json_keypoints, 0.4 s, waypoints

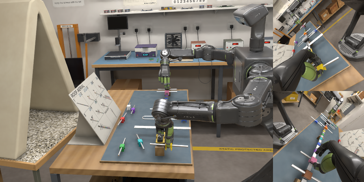R 472 -401 104, 0 1 -100, -1 100 1, 29, tips 15 25 125, 23 68 125, 6 68 125, -10 40 66, -22 39 59. L 432 343 88, 0 0 -100, 2 100 0, 14, tips 15 -32 124, 25 -61 125, 6 -62 125, -9 -40 58, -21 -40 53. Base. Camera 378 1431 683, 15 -94 -31, -99 -14 -5
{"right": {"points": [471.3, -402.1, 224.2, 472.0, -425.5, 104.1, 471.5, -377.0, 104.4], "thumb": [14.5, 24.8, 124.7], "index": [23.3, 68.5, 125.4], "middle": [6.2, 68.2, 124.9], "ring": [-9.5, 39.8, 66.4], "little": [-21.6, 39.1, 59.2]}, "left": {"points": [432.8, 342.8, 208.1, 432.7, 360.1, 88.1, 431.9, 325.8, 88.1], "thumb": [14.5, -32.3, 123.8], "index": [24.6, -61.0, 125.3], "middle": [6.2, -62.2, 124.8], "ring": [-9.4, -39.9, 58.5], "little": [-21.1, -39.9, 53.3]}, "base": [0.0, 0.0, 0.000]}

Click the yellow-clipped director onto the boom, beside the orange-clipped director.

{"right": {"points": [471.2, -402.1, 224.2, 472.0, -425.7, 104.1, 471.4, -377.0, 104.4], "thumb": [14.7, 24.7, 124.7], "index": [23.3, 68.4, 125.4], "middle": [6.2, 68.2, 125.0], "ring": [-9.6, 39.8, 66.6], "little": [-21.4, 39.1, 59.3]}, "left": {"points": [433.6, 342.5, 248.7, 433.2, 352.8, 128.8, 432.6, 332.3, 128.7], "thumb": [17.6, -56.0, 114.4], "index": [21.9, -47.4, 120.4], "middle": [6.0, -50.4, 119.8], "ring": [-10.4, -40.9, 56.5], "little": [-21.1, -40.9, 51.3]}}
